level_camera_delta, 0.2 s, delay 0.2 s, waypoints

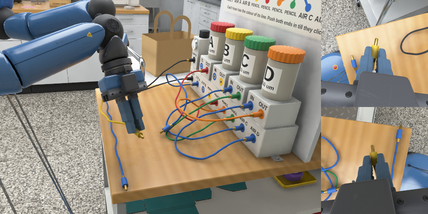R -43 320 522, 32 85 -41, -82 3 -57, 11. L -133 296 892, 10 85 52, 99 -2 -17, 11. Base. Camera 415, 2 46 89, 100 -5 0

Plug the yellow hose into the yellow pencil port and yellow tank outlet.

R506477511500485499489 L532485489500518499489 B500500500
